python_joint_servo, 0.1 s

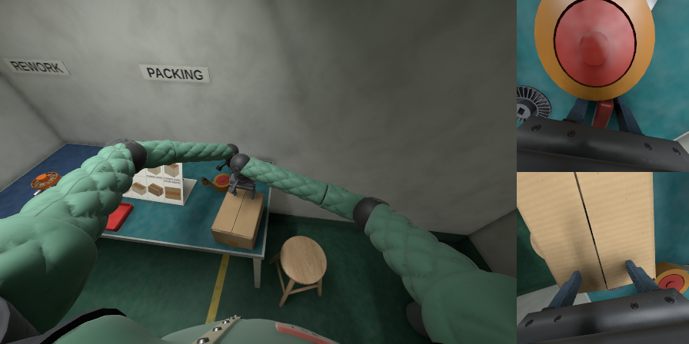R joints 51 14 -75 93 52 -94 81, 687 124 141, 0 0 -100, 16 99 0, 80. L joints 71 27 -107 62 85 -59 -23, 902 220 19, 0 0 -100, 89 46 0, 45. Torso joints 917. Base. Head 5 46. Camera 147 9 877, 69 6 -72, 8 -100 0
right.servo_j([0.887, 0.251, -1.304, 1.618, 0.903, -1.649, 1.406])
right.gripper.move(0.080)
left.servo_j([1.232, 0.476, -1.862, 1.088, 1.482, -1.035, -0.406])
left.gripper.move(0.045)
torso.move(0.917)
base.move(0.000, 0.000, 0.000)
head.move(0.082, 0.799)

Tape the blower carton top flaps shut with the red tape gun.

right.servo_j([0.884, 0.251, -1.306, 1.614, 0.902, -1.644, 1.404])
left.servo_j([1.231, 0.475, -1.861, 1.086, 1.484, -1.036, -0.409])
left.gripper.move(0.008)
